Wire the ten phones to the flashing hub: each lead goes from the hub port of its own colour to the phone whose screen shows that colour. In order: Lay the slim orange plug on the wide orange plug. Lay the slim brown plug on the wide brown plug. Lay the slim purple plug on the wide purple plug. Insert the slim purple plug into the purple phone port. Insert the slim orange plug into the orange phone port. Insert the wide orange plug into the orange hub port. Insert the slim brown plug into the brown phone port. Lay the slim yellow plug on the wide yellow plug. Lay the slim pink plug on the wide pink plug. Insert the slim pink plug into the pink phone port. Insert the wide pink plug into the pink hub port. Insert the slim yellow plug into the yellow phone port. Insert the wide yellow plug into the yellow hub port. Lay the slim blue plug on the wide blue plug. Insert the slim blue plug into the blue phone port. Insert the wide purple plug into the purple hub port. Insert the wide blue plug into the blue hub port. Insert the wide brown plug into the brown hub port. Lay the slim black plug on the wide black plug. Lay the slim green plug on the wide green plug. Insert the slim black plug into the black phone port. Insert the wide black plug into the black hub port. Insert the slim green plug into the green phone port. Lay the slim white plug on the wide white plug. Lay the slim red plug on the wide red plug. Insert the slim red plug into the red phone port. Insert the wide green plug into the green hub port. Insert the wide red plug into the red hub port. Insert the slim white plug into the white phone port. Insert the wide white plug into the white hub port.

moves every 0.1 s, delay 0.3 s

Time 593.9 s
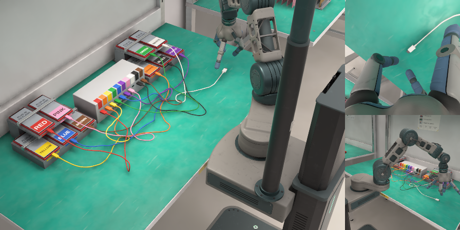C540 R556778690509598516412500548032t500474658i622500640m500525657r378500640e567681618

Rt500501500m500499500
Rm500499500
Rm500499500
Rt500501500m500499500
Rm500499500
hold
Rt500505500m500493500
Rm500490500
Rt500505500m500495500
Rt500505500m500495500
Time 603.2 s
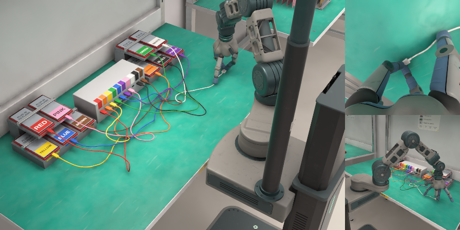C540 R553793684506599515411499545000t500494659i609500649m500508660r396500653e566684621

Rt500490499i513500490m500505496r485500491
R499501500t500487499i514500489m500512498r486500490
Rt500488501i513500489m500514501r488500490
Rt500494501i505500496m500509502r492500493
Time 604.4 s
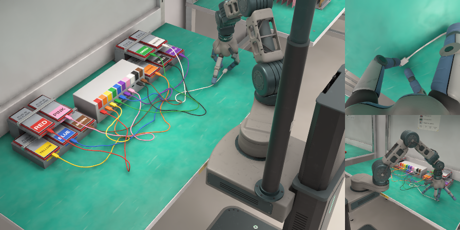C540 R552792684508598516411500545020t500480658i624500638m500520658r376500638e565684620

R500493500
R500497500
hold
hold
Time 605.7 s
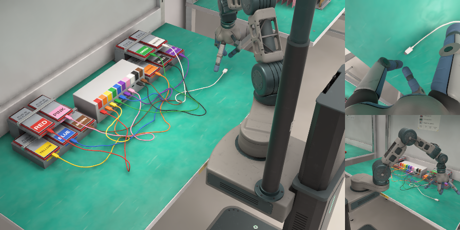C540 R555778688508598517411500545001t500490656i623500639m500510655r377500639e567680616

hold
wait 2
R497508492500499500500
R493518484500498500500
R492528482499498500500
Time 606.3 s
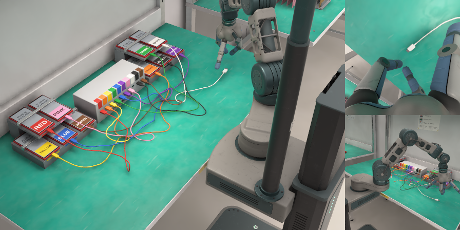C540 R556778690508598517411500545006t500487657i625500638m500512658r376500638e567681618

R494533485499498500500
R497529492500499500500
R499520497
R500512499
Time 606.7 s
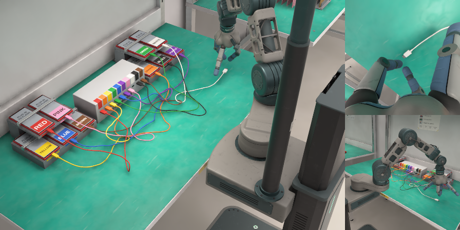C540 R554783686508598517410500544006t500487657i625500638m500512658r376500638e566681617

R500506500
R500502500
Rm500501500
hold
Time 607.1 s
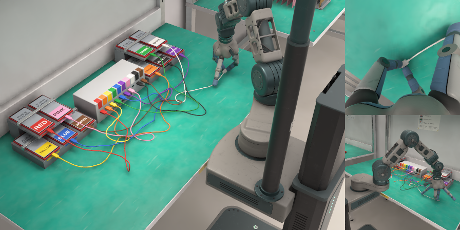C540 R553794683508598516410500543006t500487657i625500638m500512658r376500638e565683620

hold
Rt500505500m500496500
hold
Rt500505500m500495500
Rt500501499m500498499
Rt500512493i498500502m500480488r502500502
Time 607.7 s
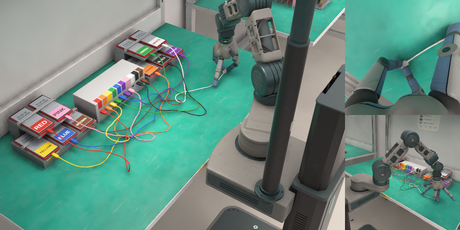C540 R553795683508598516410500543006t500487657i625500638m500512657r376500638e565684620

Rt500523484i495500505m500466473r505500504
Rt500530477i493500506m500457460r507500506
Ri493500506r507500506
Ri493500505r507500505
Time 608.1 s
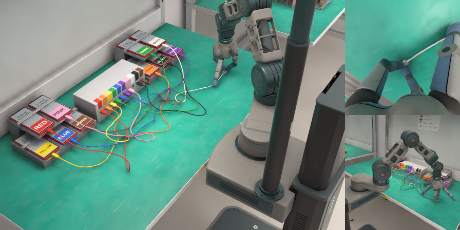C540 R553794683508598517410500543000t500492657i624500638m500508657r376500638e565684620

Ri493500505r507500505
Ri493500505r507500505
Ri493500505r507500505
Ri493500505r507500505
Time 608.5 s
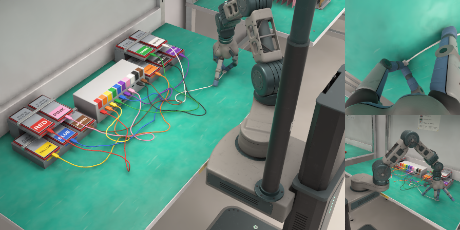C540 R553794683508598516410500543000t500493657i617500644m500508657r384500645e565684620

R499495500i493500505r506500504
R496483499500498500500
R486474494500494500500t500528479i493500505m500459464r501500500
R471471486501488500500t500524484i493500504m500465472r501500500
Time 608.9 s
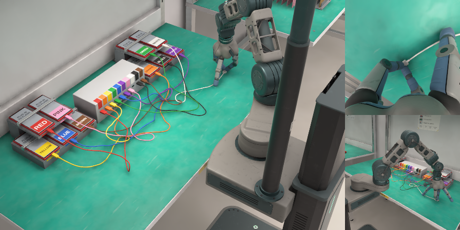C540 R553794683507598516410500543000t500493657i615500646m500508657r393500651e565684620

R458474480501482499500t500519488i493500504m500472480r503500502
R452476478500479499500t500515491m500477485r505500503
R449479477499479500500t500518489i496500502m500473481r503500501e489493483
R448482477499479500500t500521487m500469477r497500498
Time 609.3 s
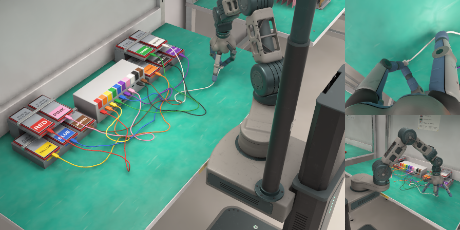C540 R549787681506598517407500537000t500493657i608500651m500508657r396500653e564679614

R448487476500478500500t500523484m500465472r498500499
R446493475500477500500t500526481i498500501m500461467r501500500
R446496475500477500500t500523484m500465472r502500501
R446497476499477501500t500520487i498500501m500468477
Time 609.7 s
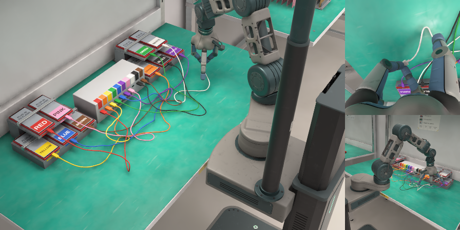C540 R528777671502598518400500508000t500493657i601500654m500509657r400500655e559675606

R445497476499477501500t500523484m500465472r502500501
R446496476500477500500t500520486m500468476
R446494475500477500500t500520487i499500500m500469477
R446492475500478501500t500520486
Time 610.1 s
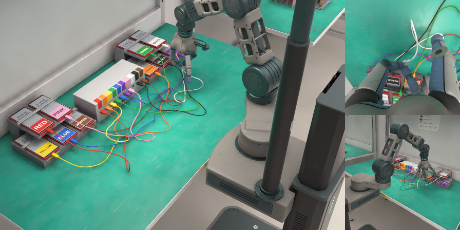C540 R505774660496598518403501474000t500493657i599500655m500509657r399500655e550675602

R446491476500478501500t500523484i499500500m500464472r501500500
R447489477500478500500t500520486i498500500m500468476
R450491482500480500500t500517489i498500501m500472481r502500501
R456496490500485501500t500520486i499500500m500468476
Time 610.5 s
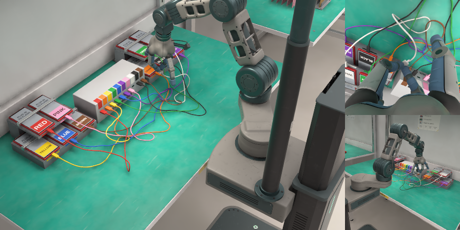C540 R479771648489598514420500440000t500493657i598500656m500509657r401500655e539676600

R467501498500490501500t500523484i501500500m500464472
R478503504t500526481m500461466e484513506
R488504506t500521485i499500501m500466474r502500500
R494503505t500516490i496500501m500474482r502500501
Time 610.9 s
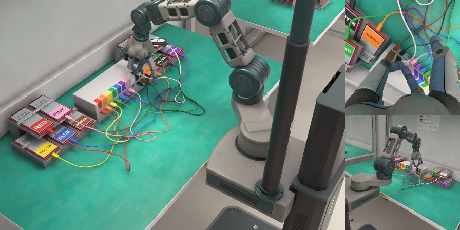C540 R458768640486598511440500420000t500493656i596500656m500509658r402500656e527680599

R497501503t500514492i498500501m500477485
Ri501500500
R500500500i502500499r499500499
R500500500
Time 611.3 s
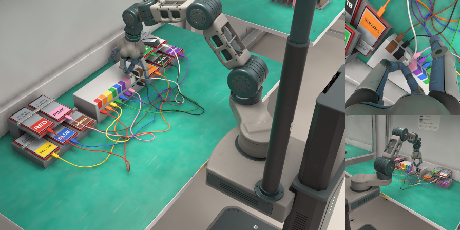C540 R451769642485598510443500417000t500493656i595500657m500509658r404500657e521684601

hold
R500502500
R500506500
R500507500502500502500
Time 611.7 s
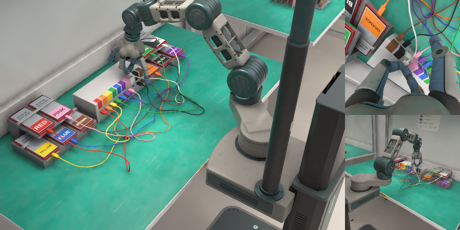C540 R451769642485598510443500418000t500493657i596500656m500509658r404500656e521684601

R501504499506500507500
R503504498508500511500t500518489i501500500m500473481r499500500
R504504498509500513500t500521486m500468476
R504505498509500513500t500523483m500465472
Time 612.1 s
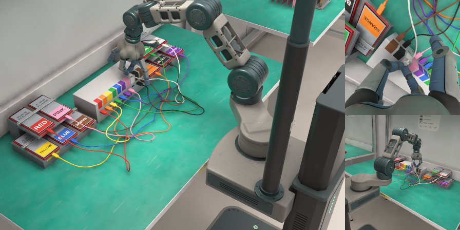C540 R450771642482598512443500418000t500493657i596500656m500509657r404500656e521684601

R504505498509500513500t500526480m500461467
R503505498507500509500t500529478m500458462
R502505499503500504500t500530477m500457460
hold
